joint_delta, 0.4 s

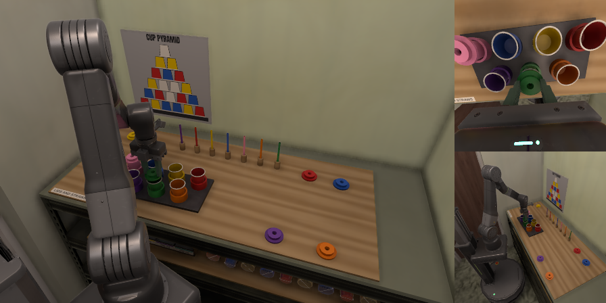R joints -48 31 102 0 46 31, 382 259 120, 0 0 -100, 29 -96 0, 40. Torso joints 475. Base. Camera -145 -439 826, 65 47 -60, 58 -82 -1

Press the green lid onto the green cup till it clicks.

R501516505500479499497
